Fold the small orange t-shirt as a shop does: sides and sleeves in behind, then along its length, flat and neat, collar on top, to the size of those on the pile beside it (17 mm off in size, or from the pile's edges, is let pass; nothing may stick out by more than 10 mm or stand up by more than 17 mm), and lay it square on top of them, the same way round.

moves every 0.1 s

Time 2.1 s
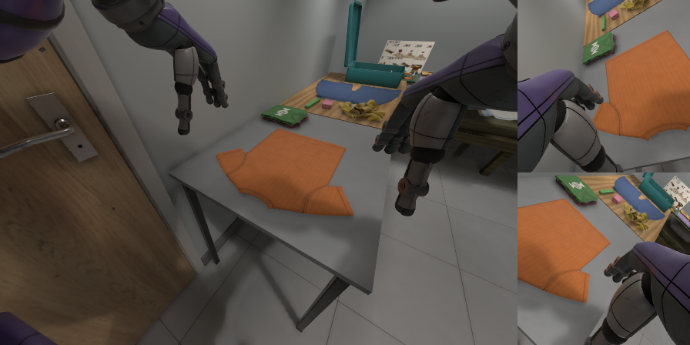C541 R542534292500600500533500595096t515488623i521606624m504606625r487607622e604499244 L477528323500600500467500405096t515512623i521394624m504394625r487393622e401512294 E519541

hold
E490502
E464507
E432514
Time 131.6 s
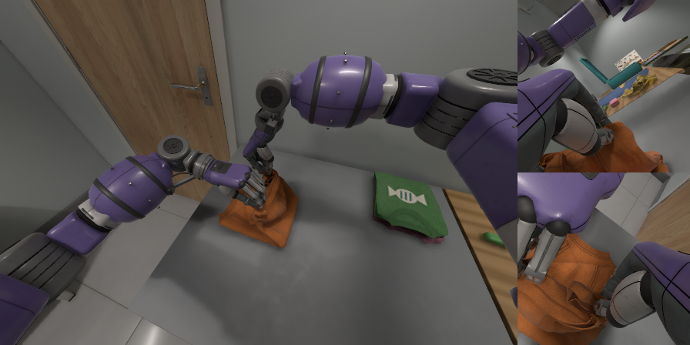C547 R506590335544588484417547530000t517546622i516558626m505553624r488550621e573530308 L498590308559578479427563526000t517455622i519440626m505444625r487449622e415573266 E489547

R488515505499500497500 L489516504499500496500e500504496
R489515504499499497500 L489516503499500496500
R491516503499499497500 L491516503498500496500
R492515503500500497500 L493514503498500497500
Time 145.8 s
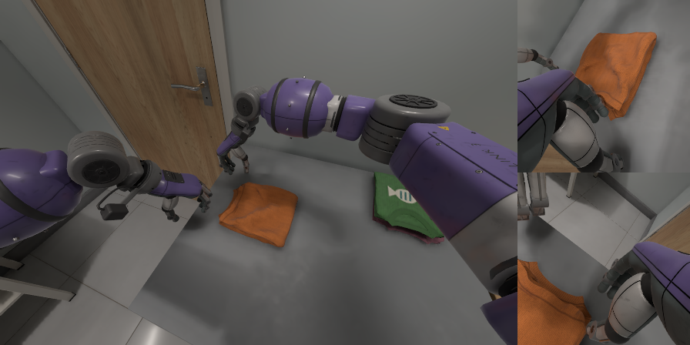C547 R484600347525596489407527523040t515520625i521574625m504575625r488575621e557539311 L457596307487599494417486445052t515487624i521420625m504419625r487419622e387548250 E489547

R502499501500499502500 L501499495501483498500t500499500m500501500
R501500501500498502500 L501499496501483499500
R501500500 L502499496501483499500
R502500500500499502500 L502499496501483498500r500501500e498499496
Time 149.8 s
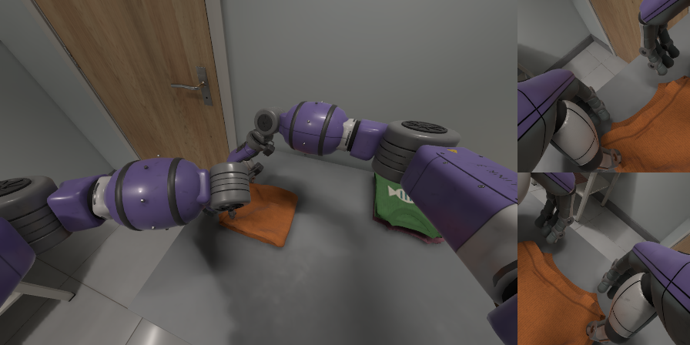C547 R488609344510599489401512511040t515520625i521574625m504575625r488575621e566548308 L475609315515599502583488446040t515481624i521426625m504426625r487425622e418553280 E489547

R500500500500500500500
R500500500 L500501500
R500502500 L500502500
R500504500 L500504500
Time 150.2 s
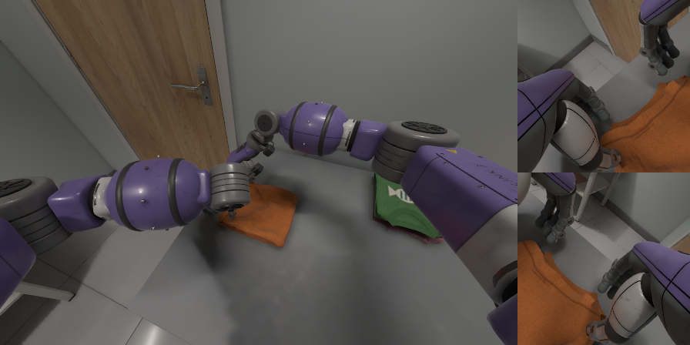C547 R488609344511599489401512511040t515520625i521574625m504575625r488575621e566548308 L475609315515599502583488446040t515481624i521426625m504426625r487425622e418554280 E489547

R500508500 L500508500
R500510500 L500510499
R500512500 L500511499
R500512500 L500512500
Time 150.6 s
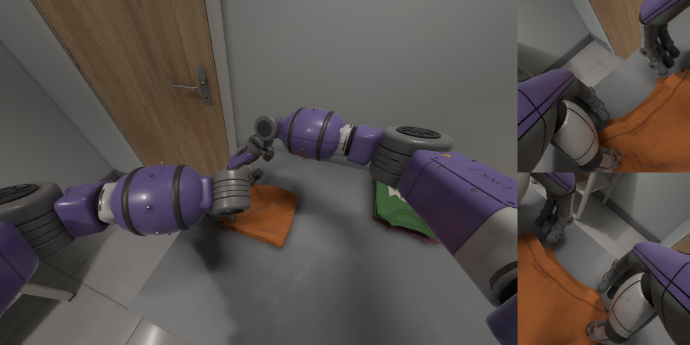C547 R487614344511599489401512511040t515520625i521574625m504575625r488575621e565551307 L475613315515599502583488446040t515481624i521426625m504426625r487425622e418556279 E489547

R500511500 L500511500
R500509500 L500509500
R500507500 L500507501
R500506500 L500506500
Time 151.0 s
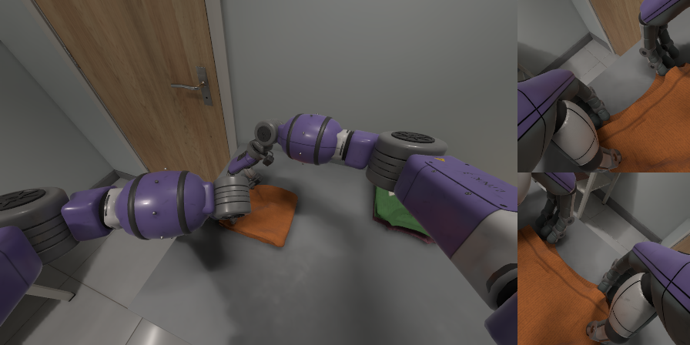C547 R487618344511599489401512511040t515520625i521574625m504575625r488575621e564553307 L475618315515599502583488446040t515481624i521426625m504426625r487425622e418558278 E489547

R500505500 L500505500
R500505500 L500505500
R500505500 L500504500
R500504500 L500504500
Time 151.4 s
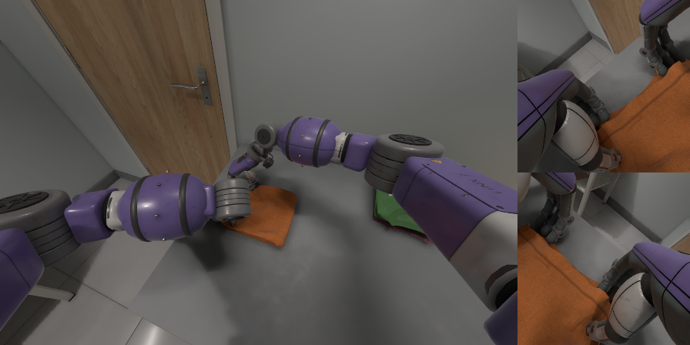C547 R488620344511599489401512511040t515520624i521574625m504575625r488575621e564554307 L475619315515599502583488446040t515481624i521426625m504426625r487425622e419559278 E489547

R500504500 L500503500
L500503500
R500503500
R500504500 L500502500
hold
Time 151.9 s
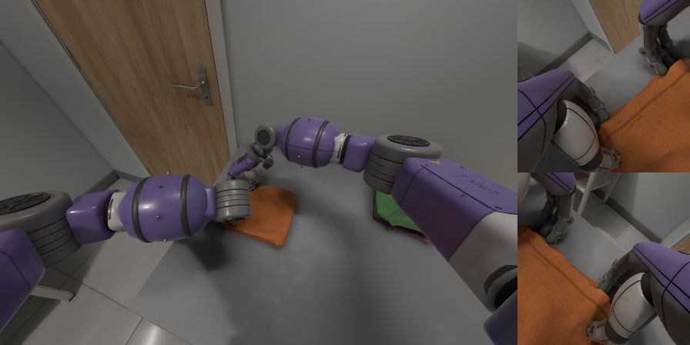C547 R487620345510599489401511511040t515519625i521574625m504574625r488575621e563554307 L475620315515599502583488446040t515481624i521426625m504426625r487425622e419559278 E489547

Lm500499500
Li500499500
hold
R501503500r500498500 Lr500502500
R502503500t500506499i500498500m500499500r500494500 L501502500t500494499i500503500m500501500r500506500
Rt501511498i500495499m500498499 L501502499t501488498i500506499m500503499
R503503500t501518496i500491498m500496499e501497501 L502502499t501480496i500511498m500505499
Rt502524493i499487497m500493498r500498500 L502501499t502474492i500514496m500508498r500502500
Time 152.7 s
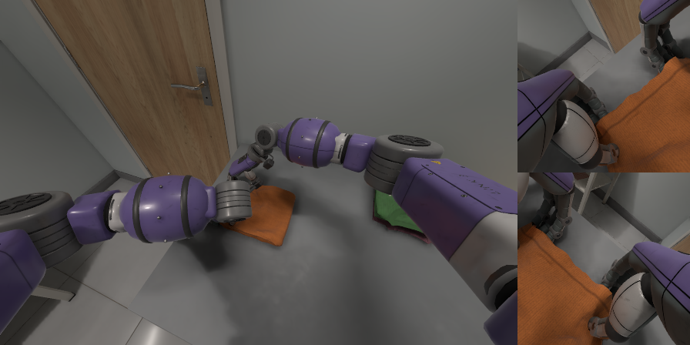C547 R488621345511599489401512511028t516527623i521569624m504571624r488569621e564554307 L476620315515599502583488446026t516471623i521432624m504429624r487431622e419560278 E489547

R502502499t502521494i499488498m500493499r500498500 L501501499500499499500t502480494i500512498m500507499r500503500
R502502499500500499500m500494499r500497500 L501501499t501490497m500506499r500504500
R502501500t500505499m500496500r500496500 L501500499t500499500i499504500m500504500r500505500
R502501500t500501501i500496500r500495500 L502500499t499501502i499503500r500505500
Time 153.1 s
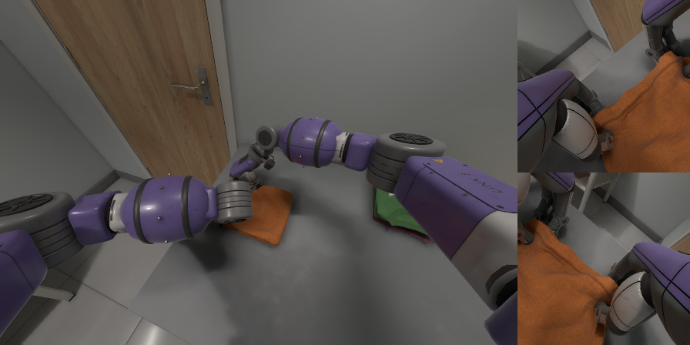C547 R489621344511599489401512511006t517543619i520561623m504565623r488566621e564553307 L476620314516599502584487447006t517458620i521439624m504435624r487435622e419560278 E489547

R503501500499500499500t499499502i500498500m500498501r500495500 L502501499499500499500t499504502i500501500m500502501r500504500
R503501500t499497502r500496500 Lt499504502r500503500e499497501
R502501500500500498500t499497502i500499500m500498501r500497500 L501501499500500499500t499504502i500500501r500503500
R503501500500500498500t499496501r500497500 L502501499500500499500
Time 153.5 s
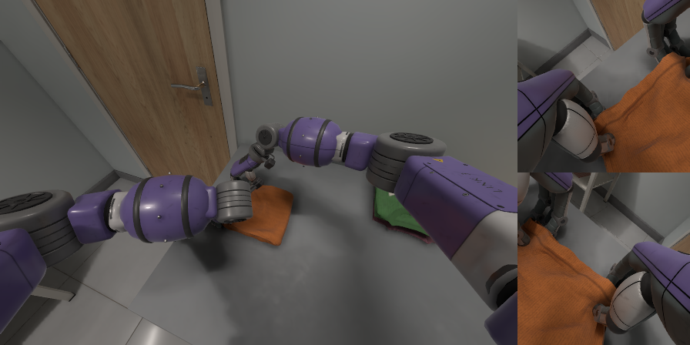C547 R489621344513599488402514511007t517540621i520561624m504564624r488561622e564553307 L477620314517598501584486447009t516462622i521439624m504436625r487440622e419559278 E489547

R503502500499500498500t499497501m500498500 L502501499499500498500i500501500m500502500
R503502500t499499501i500498500m500498500r500498500 Lt500499500i500502499m500503500r500502500
R502502500499500498500t500504499i500496499m500497499 L501501499499501499500t500498500i500503500
R503502500t500508498i500494499m500496499 L502501499499500498500t500496499i500503499m500503499
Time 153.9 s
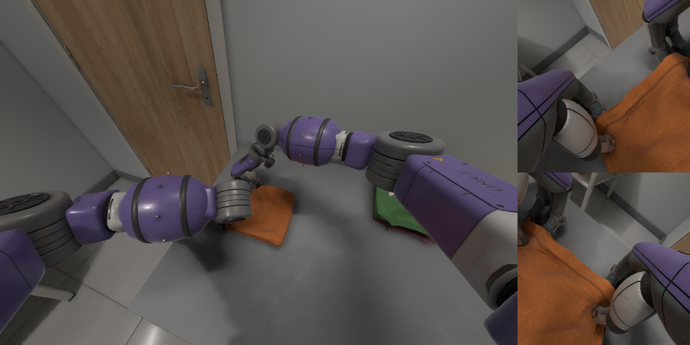C547 R490621344515598487402516511007t516539622i520559624m504562625r487559622e564553307 L478620314519598500583484447007t516462623i521441624m504438625r487442622e419559278 E489547

R503502500500500498500t500512496i500492498m500495499r500498500 L502501499t501491497i500506498m500505498r500501500
R503502500500500498500t500511496m500495499 L501501499500500498500m500505499r500502500
R502502500499500498500t500509497r500498500 Lt500494498i500504499m500504499
Rt500506498i500495498r500498500
